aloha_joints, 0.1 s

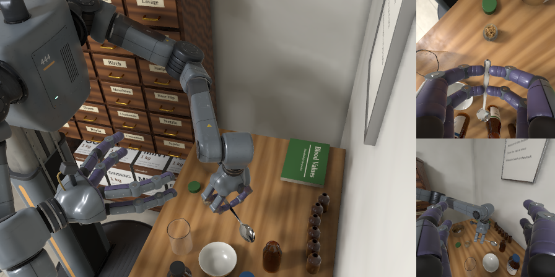R joints 0 22 36 117 -74 87 -144, 510 -285 511, 50 86 -7, 87 -50 5, 151, tips 22 -87 176, 22 87 176, -22 87 176, -22 -87 176. L joints 61 12 -76 80 69 -100 -64, 603 -46 123, -18 7 -98, 62 78 -6, 6, tips 22 14 155, 22 -11 156, -22 -10 156, -22 11 155. Torso joints 855. Camera 848 -765 1094, -27 68 -68, 95 31 -6
[1.073, 0.212, -1.331, 1.403, 1.209, -1.742, -1.113, 0.04, 0.022, 0.014, 0.155, 0.022, -0.011, 0.156, -0.022, -0.010, 0.156, -0.022, 0.011, 0.155, 0.005, 0.391, 0.632, 2.042, -1.296, 1.526, -2.511, 1.00, 0.022, -0.087, 0.176, 0.022, 0.087, 0.176, -0.022, 0.087, 0.176, -0.022, -0.087, 0.176, 0.855]

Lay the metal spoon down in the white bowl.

[1.103, 0.175, -1.358, 1.347, 1.220, -1.764, -1.275, 0.00, 0.022, 0.012, 0.154, 0.022, -0.007, 0.153, -0.022, -0.007, 0.153, -0.022, 0.009, 0.154, 0.005, 0.391, 0.632, 2.041, -1.295, 1.527, -2.511, 1.00, 0.022, -0.087, 0.176, 0.022, 0.087, 0.176, -0.022, 0.087, 0.176, -0.022, -0.087, 0.176, 0.855]
